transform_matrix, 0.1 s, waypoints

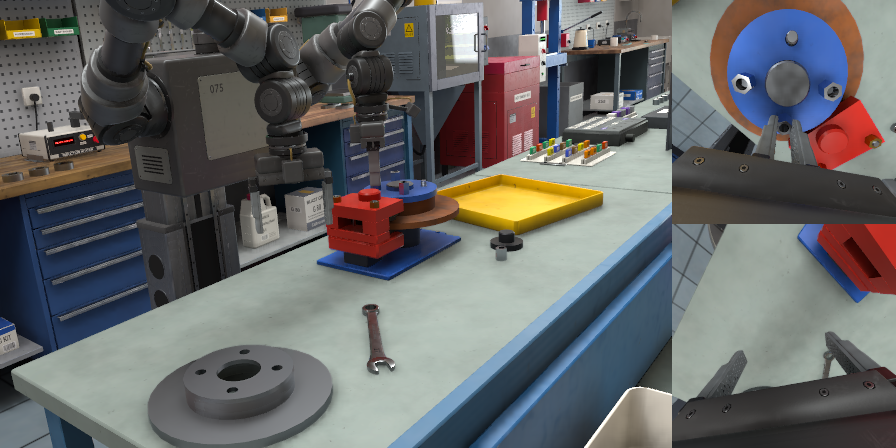R 419 -161 140, 0 -1 -100, 59 80 0, 110. L 386 114 153, 0 0 -100, 61 -80 0, 18. Base. Camera 1211 -939 459, -64 71 -29, 76 65 -7
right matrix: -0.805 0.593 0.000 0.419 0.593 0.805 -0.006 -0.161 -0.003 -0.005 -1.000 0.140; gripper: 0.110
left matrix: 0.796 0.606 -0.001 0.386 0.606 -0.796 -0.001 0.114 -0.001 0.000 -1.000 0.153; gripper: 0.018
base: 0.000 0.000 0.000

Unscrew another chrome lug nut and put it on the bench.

right matrix: -0.808 0.590 0.000 0.419 0.590 0.808 -0.004 -0.161 -0.002 -0.003 -1.000 0.140
left matrix: 0.593 0.805 -0.001 0.387 0.805 -0.593 -0.001 0.114 -0.001 0.000 -1.000 0.152; gripper: 0.010
base: 0.000 0.000 -0.001
